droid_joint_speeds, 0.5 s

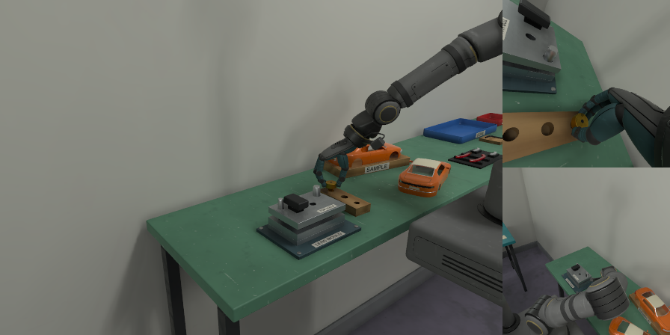R joints 62 48 72 129 -79 17 24, 441 100 43, 0 0 -100, 75 66 0, 21, tips 13 21 104, 20 56 105, 5 55 105. Torso joints 513. Base. Camera -155 762 413, 77 -54 -35, -58 -81 -2

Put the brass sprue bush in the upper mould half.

[0.06, 0.01, 0.09, 0.00, 0.09, 0.06, -0.08, 0.93, 0.001, 0.006, -0.001, 0.001, -0.002, -0.002, -0.002, -0.002, 0.000, 0.000, 0.000, 0.000, 0.000]
